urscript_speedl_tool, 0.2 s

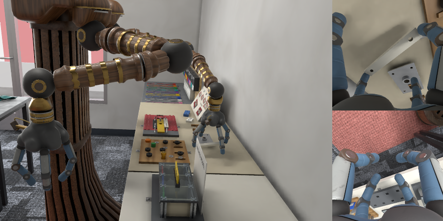R -326 446 728, 0 100 0, 93 0 37, 60, tips 0 -40 179, 40 0 179, 0 40 179, -40 0 179. L 268 575 1364, 1 100 0, -94 1 -35, 164, tips 0 95 179, 118 0 176, 0 -89 179, -115 0 177. Base. Camera 644, 2 29 96, 100 -5 0

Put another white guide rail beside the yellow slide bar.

speedl(in_tool([0.000, 0.000, 0.000, 0.00, 0.00, 0.00]), a=5) # right
rq_move(177) # right
set_thumb([0.000, 0.000, 0.000]) # right
set_index([0.000, 0.000, 0.000]) # right
set_middle([0.000, 0.000, 0.000]) # right
set_ring([0.000, 0.000, 0.000]) # right
speedl(in_tool([-0.217, 0.067, -0.017, 0.01, 0.01, -0.58]), a=5) # left
rq_move(60) # left
set_thumb([0.000, 0.000, 0.000]) # left
set_index([-0.007, 0.000, 0.003]) # left
set_middle([0.000, 0.000, 0.000]) # left
set_ring([0.000, 0.000, 0.000]) # left
set_base([0.000, 0.000, 0.00])
